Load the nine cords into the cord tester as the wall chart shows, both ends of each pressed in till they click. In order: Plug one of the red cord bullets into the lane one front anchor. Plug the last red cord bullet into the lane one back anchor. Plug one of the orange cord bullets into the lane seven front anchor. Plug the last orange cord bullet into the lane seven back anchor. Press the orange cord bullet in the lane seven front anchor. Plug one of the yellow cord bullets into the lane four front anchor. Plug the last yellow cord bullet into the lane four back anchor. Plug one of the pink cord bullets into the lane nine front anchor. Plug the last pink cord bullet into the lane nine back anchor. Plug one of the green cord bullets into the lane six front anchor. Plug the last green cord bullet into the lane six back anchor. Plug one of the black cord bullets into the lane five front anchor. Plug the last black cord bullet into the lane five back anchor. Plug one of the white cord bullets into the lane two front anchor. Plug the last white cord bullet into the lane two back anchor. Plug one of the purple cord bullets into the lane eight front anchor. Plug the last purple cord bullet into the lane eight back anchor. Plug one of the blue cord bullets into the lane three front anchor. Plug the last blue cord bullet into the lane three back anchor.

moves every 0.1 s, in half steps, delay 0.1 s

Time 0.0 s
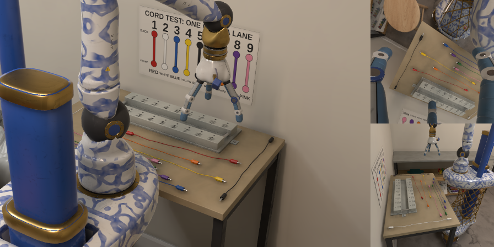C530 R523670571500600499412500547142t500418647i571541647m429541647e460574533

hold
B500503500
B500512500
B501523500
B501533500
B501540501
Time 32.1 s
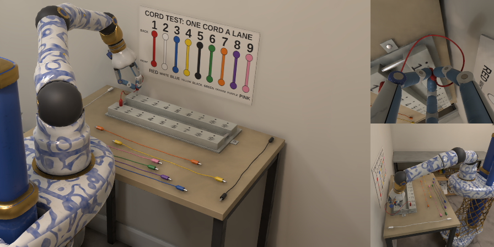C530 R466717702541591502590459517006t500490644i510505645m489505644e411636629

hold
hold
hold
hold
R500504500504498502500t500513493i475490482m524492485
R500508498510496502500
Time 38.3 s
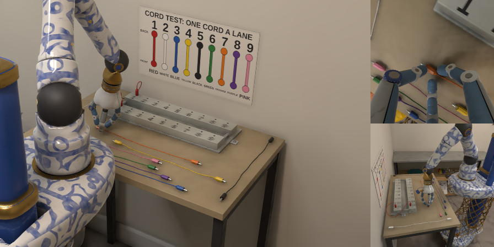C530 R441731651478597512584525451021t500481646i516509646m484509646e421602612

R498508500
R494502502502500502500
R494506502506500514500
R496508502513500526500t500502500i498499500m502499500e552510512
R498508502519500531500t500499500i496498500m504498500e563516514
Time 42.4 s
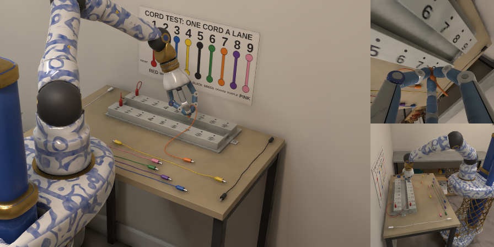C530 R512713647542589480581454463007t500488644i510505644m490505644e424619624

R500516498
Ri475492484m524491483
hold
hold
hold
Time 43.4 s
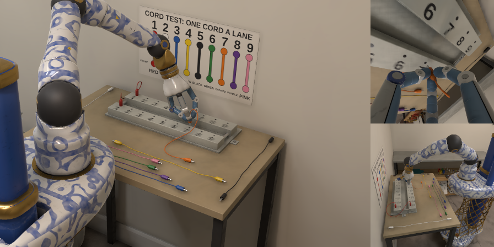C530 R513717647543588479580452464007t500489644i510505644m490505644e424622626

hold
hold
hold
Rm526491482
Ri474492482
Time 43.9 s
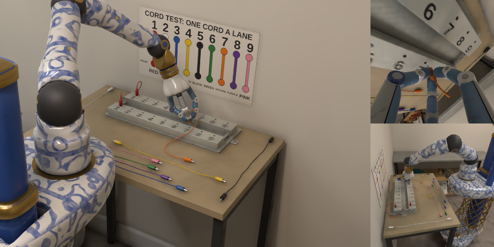C530 R513717647543588479580452464007t500488644i510505644m490505644e424622626

R500502500502500502500
R502506500504500506500m525492483
R502508498504500506500
R502508498t500509495
R500508500m526492482
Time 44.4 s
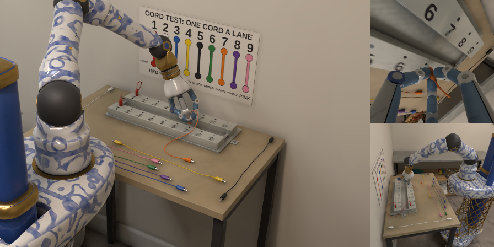C530 R513719646541589481581455463007t500488644i510505644m490505644e426620625

R500512500
R500512500
Ri475493483m525492483
hold
hold
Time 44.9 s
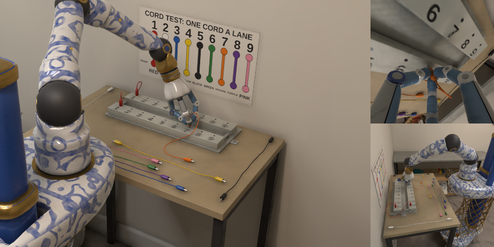C530 R513721646541589481581455463007t500489644i510506644m490506644e426621626

Rt500508496
hold
Rm525492483
Ri474492483
hold
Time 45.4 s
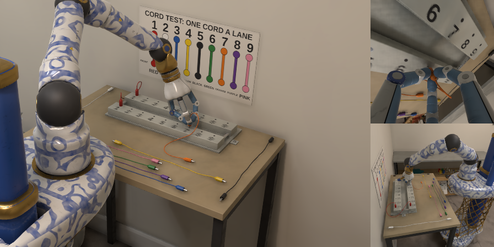C530 R513721646541589481581455463007t500489644i510506644m490506644e426621626

hold
Rt500507496
hold
Ri474493483
Rt500507497
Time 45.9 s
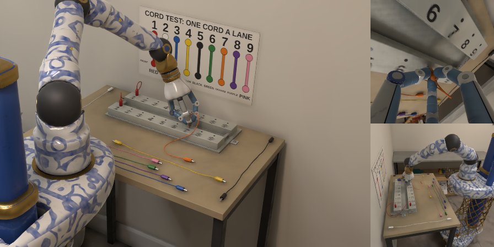C530 R513721646541589481581455463007t500489644i510506644m490506644e426621626

R500506500
R500514500
R500520498i474492482m526492482
R500522498i475493483e500516508
R502524500t500506497e500518508
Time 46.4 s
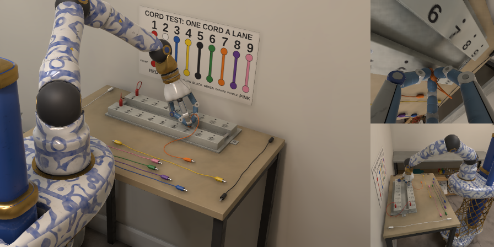C530 R513722646541589481581455463007t500489644i510507644m490506644e427622626

R502520500
Rt500512492i480487486m521487486
R502514498500500502500
Rt500512493
hold
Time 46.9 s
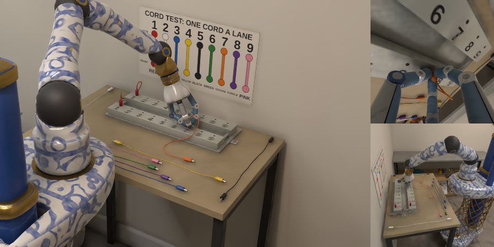C530 R513723647541589482581455463006t500490642i510506643m490506643e426624627

R502510500t500505497i487493494m512493494
R500504500t500501499i497499499m503499499
R500500500500500500500t500499500i501500500m500501500
Rt500499500i501501500m499501500
Rt500498500i501501499m499501499
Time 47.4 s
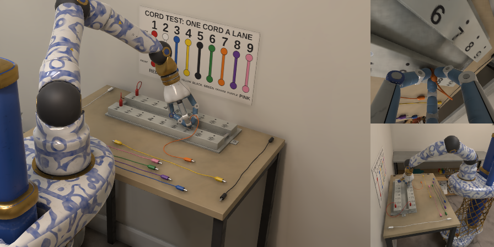C530 R513723647540590481581456463009t500489643i512507644m488507644e426623627

R502500500t500498500i501501500m499501500
Rt500496500i503502500m497502500
Rt500496500
Ri502501500
Rt500496502i503502501m497502501
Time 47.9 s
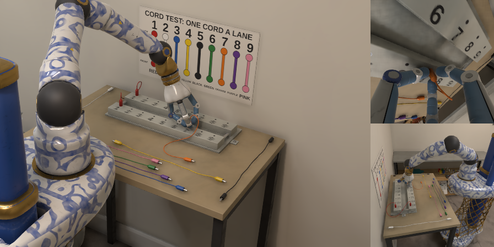C530 R513723647540590482581456463016t500485643i514509644m485509644e426623627

R500494500t500496502i503502501m497502501
R500478500t500496503
R500460498500492502500t500498503i500499502m501499502
R500446490502478504500t500500502i499499502m501499502
R501444482502460508500t500502501m502499501
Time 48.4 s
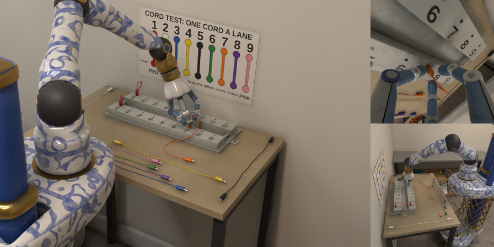C530 R513719647540590483582456464025t500480646i518511645m482510646e426620625

R503456470502444514500t500501500i499500500
R505472462503432518500t500501500i499500500
R507482458501428518500
R505488460497428516500
R505494462495428516500
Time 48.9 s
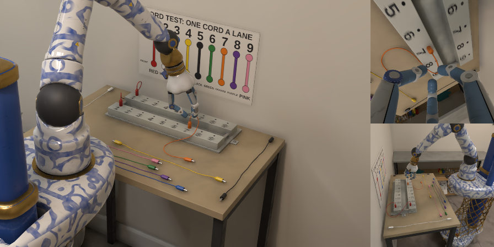C530 R513709639532595504594468511021t500482646i516510647m484510647e440596606

R505498464493428518500
R507500464491426516500
R507500466490426514500
R505502468488428514500
R503502468484428511500
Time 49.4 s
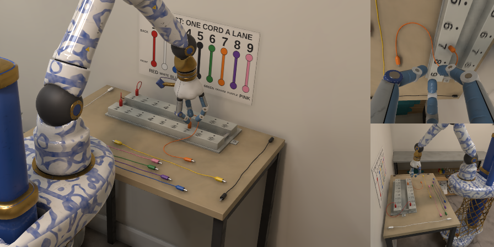C530 R514709630512599512568483571021t500482646i516510647m484510647e458590590

R503504470484428509500
R503504470484428507500e520510499
R505504468482428505500
R501502468482428501500
R503502468482428499500
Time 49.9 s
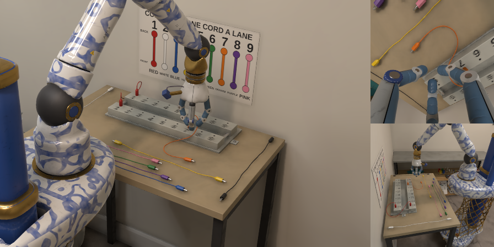C530 R514710621499600501509500600021t500482646i516510647m484510647e465591587

R503506466482428497500
R501512466484428493500
R501516468486430490500
R499526472486430490500
R499536478488434488500
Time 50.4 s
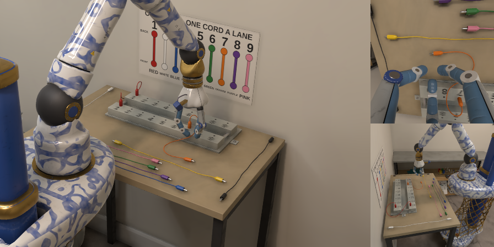C530 R515712611508599488445515582021t500482646i516510647m484510647e465591586

R497542484490444488500
R498542490494458490500
R500536496498478496500
R500524498
R500512500
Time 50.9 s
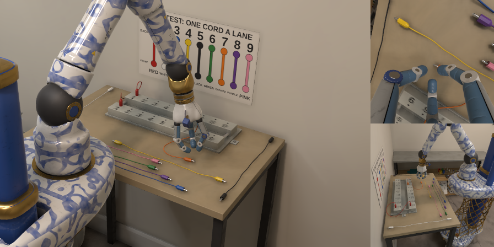C530 R515722607521597487416525548021t500482646i516510647m484510647e465593590

hold
hold
R488498504500494498500
R478498511498486498500
R476498513498484498500
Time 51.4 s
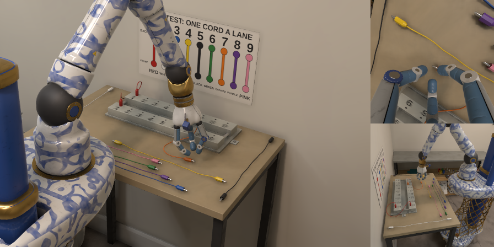C530 R515724608522597487415526547021t500482646i516510647m484510647e465594592

R480500509500488500500
R488500504500494500500
hold
hold
hold
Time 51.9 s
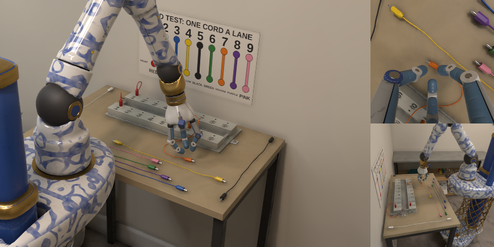C530 R510724610524596488412527539021t500482646i516510647m484510647e462593593

R498516500500498500500
R498532500
R498534500500498500500
R500524500
R500516498
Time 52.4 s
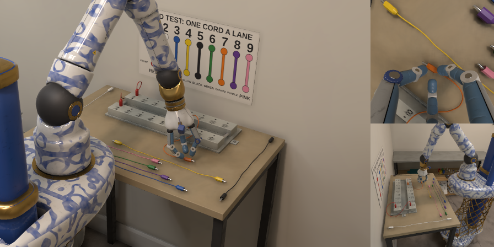C530 R510729610524596489411527538021t500482646i516510647m484510647e463596596

R500512500
R502508500
R506504498500500498500
R506506496494500488500
R504510498489500474500t500502501i498498500m502498500
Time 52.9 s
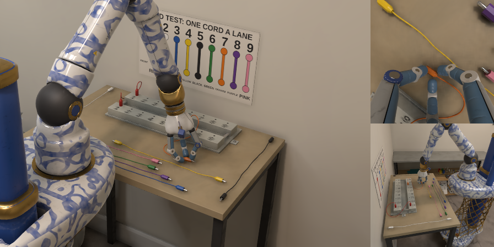C530 R511732609525596489411527538021t500482646i516510647m484510647e464598598

R500512498485500467500t500499500i496497500m504498500
R504512498485500467500t500499500m503499501
R508508498491500478500t500501500i500501501m501501501
R508506498t500506499i499502500m501502500
Rt500507498i497501499m501501499
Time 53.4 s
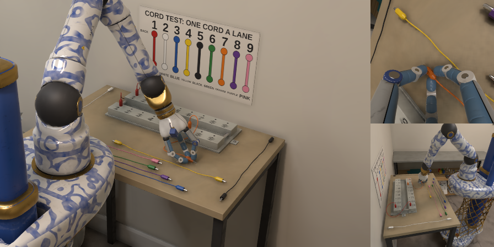C530 R512732609546586480420550534013t500481647i512505645m488505645e442608617

R504504498498500498500
R504496498t500504498m502499499
R504488498i497500499
R502476498t500502499m503498499
R500468500i496498498m504498499
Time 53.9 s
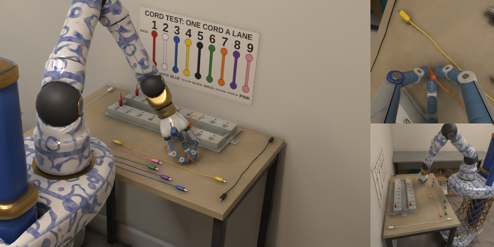C530 R513731608547586479421552533011t500486645i512506645m487506645e441608617

R500462500
R500460500i496499498
R500472500m504499498
R500490500
hold
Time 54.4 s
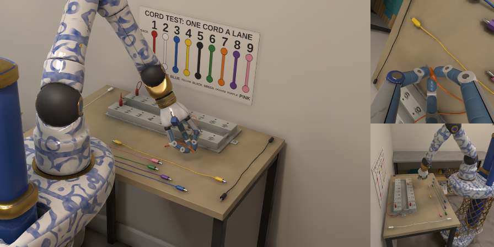C530 R513722608547586479421552533011t500486645i512506645m488506646e441600610

hold
R500480500502502502500t500502499i494498497m507498497
R500460504502504506500t500508496i486494492m514493491
R495442518506510514500t500514492i479490486m521489485e528448433
R489436538513516524500t500514492i478490485m522489485e541450423
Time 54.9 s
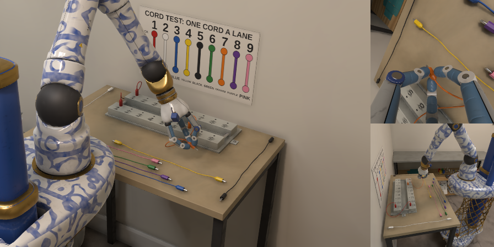C530 R513718609545587479421550535009t500487645i511505645m488506645e442596605

R490450566519522535500m522490485e558472438
R497470592526526543500t500514493i478490485m523490485
R510486604532530547500
R526492603538532547500i477490485
R538496601542532545500m523490484
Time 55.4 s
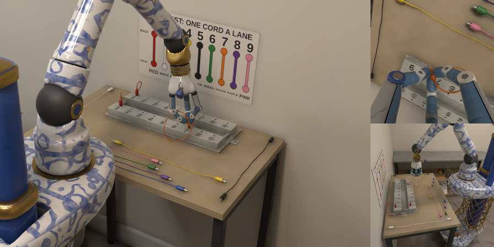C530 R511708628513599490420516558007t500489644i510505644m489505644e458591593

R543500599544530543500
R545502596541528537500
R547502592537524529500
R541508585529518519500
R535518573518512511500
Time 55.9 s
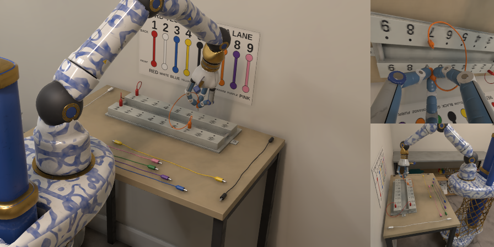C530 R521707655480595525441468574007t500489644i510505644m489505644e480606593

R524532551510506506500i477491484m524490484
R513544530
R504542514
R500532506
R500518500
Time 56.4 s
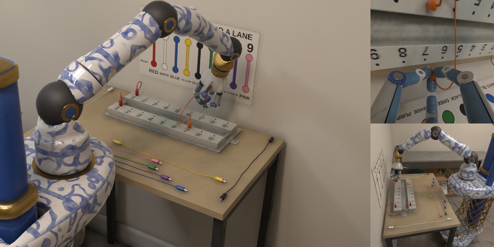C530 R526715667477591533447459574007t500489644i510505644m489505644e488619598

hold
hold
hold
R500506500498500500500t500513493i476491484m525491484
R498510500496500498500
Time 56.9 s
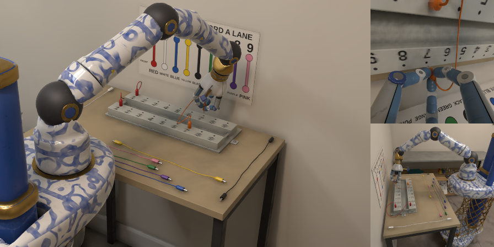C530 R526718667477591534447459574007t500489644i510505644m489505644e488620598

R498510502
R500508500
R500510498
R500512500
R500508500t500512493i475492483m525491483
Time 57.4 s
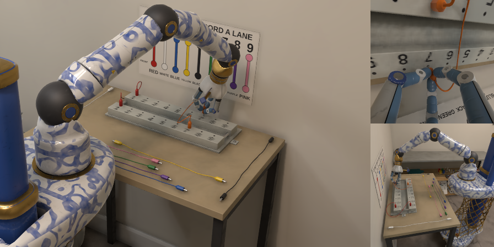C530 R526721667478592532447461575007t500489644i510505644m489506644e488622599

hold
hold
R500510500
R500518500
R500522500
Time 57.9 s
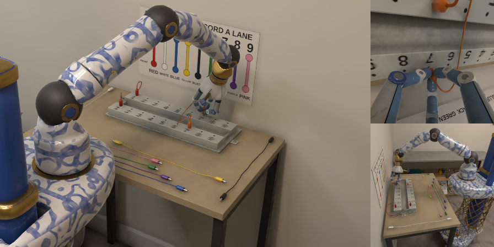C530 R526722667478592532447461575007t500490644i510506644m489506644e489622599

R500524500t500510495i476491484
hold
hold
R498512502498500500500t500513491i479487485m521487485
hold
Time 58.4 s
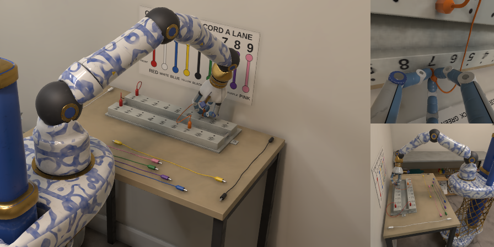C530 R526724667478592533447461575007t500491644i510507644m489507644e489624599

R498512502498504500500
R498508500500530500500
R496504500500556500500e470460505
R496504500498568500500
R496504500498570502500t500514492i478491486m521488486
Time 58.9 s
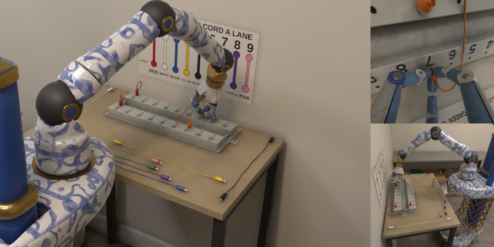C530 R526724667485592536463461584006t500490643i511505644m490506644e486619599

R496504500500570502500
R494504500500572500500
R494506502498572500500
R496504502498572500500i477493486m520486485
R496506504500570500500
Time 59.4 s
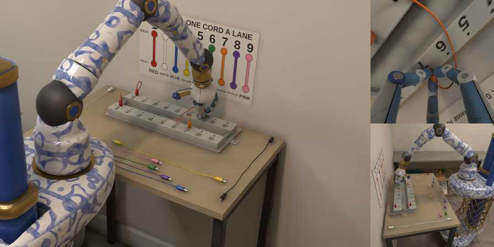C530 R525724667512592537528461588006t500490643i511503643m490507644e474611604

R496506504500570500500
R496506504498572500500i476495486m520485484
R498506504498568500500
R498510504500542498500
R500512502500516498500i476496486m520484484
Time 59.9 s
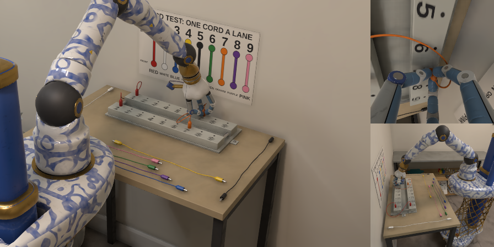C530 R525723667531592523573461556006t500491643i511503643m490507644e454614618

R502514502
hold
Ri476497487m520483484
hold
R502512502t500509495i483494491m516487489
R500506500t500503499i493499498m506495497
R500500500500500500500t500499500i500500501m500501500
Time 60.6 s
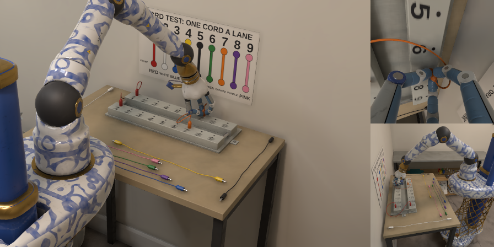C530 R525724667533592522575460553006t500491643i511504643m490507644e451615619

R500500500t500499500i501501500m499501500
Rt500498499i501501499m499500499
Ri501501499m499500499
Rt500494501i504504500m495502500
Rt500491502i507506502m493503501
Rt500491503
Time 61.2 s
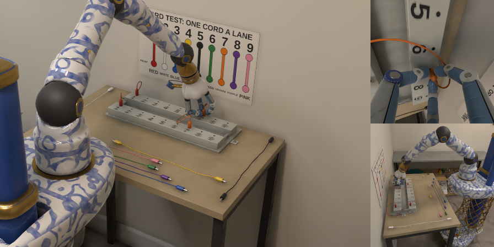C530 R525723668533592522575460553016t500485643i515506644m486510645e451615619

Ri504504502m496501501
R500498500t500494503m498500501
R500486500t500493503e490496500
R498470500500500502500t500493503i501501501m499500501e486488496
R496450498500500508500t500497501
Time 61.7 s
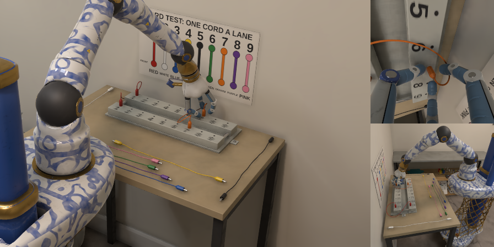C530 R525721668532592522575461553030t500476647i520511646m480511646e450614619

R492438496499498520500t500501500
R476442493497496538500t500502499
R458456491498494554500
R448476488496494562500
R443496486496492566500
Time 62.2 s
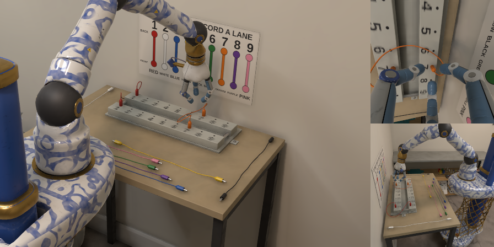C530 R517708666502598522582486556031t500477647i520512647m480511647e454608613

R450518488496492562500
R462534491496494554500
R478542495497496538500
R490542496499498522500
R498538500
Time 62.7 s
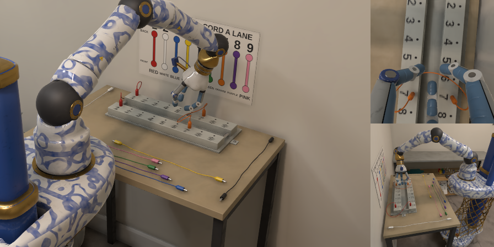C530 R506715663459589517577524559031t500477646i520512647m480511647e471619613

R500538500
R498534500
R496528502e500518510
R492516504e494512510
R486506508
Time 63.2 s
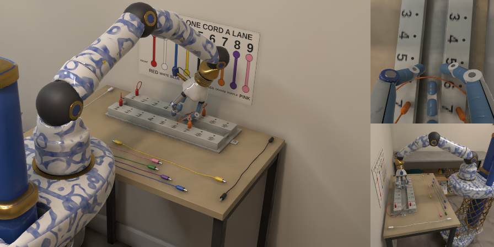C530 R505724664456588517576526560031t500477646i520512647m480511647e474626614

R480500511
R478500513
R478500513
R480500511
R482498509
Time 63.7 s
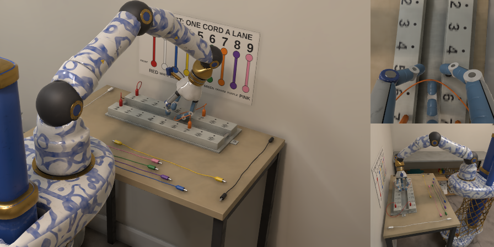C530 R500724667457588517576526560031t500477646i520512647m480511647e471625616

R486500508
R492500504
hold
hold
R506498498
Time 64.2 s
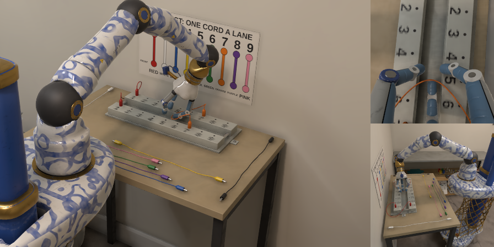C530 R497724668457589517576526559031t500477646i520512647m480511647e469624617

R512498494
R514500492
R514500492
R510500494
hold
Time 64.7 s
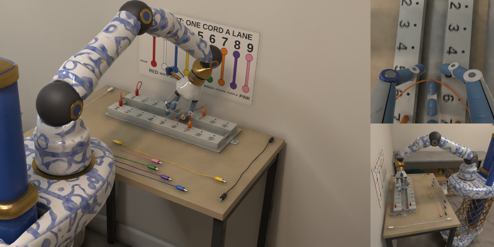C530 R500724666457588517576526560031t500477646i520512647m480511647e471625616

hold
hold
R512498494500498502500
R522494487500498500500
R518486489494496494500
R504478496485492484500
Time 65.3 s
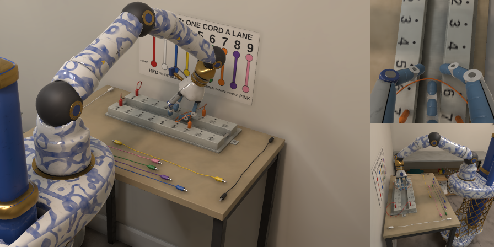C530 R503723665456588516575526560031t500477646i520512647m480511647e473626615

R494482496475482473500
R490488494467476463500
R488494494460472457500
R488500492458472455500
R488504492460474457500e411528541
